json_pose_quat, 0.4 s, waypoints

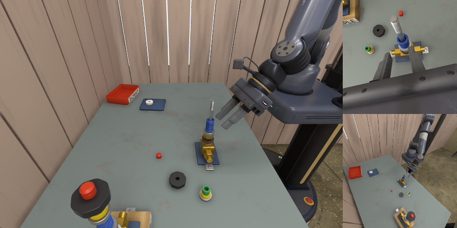R 433 308 147, 63 11 -77, 16 -99 0, 36. Base. Camera 567 712 444, 4 -83 -56, -100 -2 -3
{"arm": {"position": [0.433, 0.308, 0.147], "rotation": [0.030, -0.938, -0.077, -0.338], "gripper": 0.036}, "base": [0.000, 0.000, 0.000]}

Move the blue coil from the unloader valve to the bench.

{"arm": {"position": [0.465, 0.301, 0.130], "rotation": [0.017, -0.939, -0.055, -0.340]}}
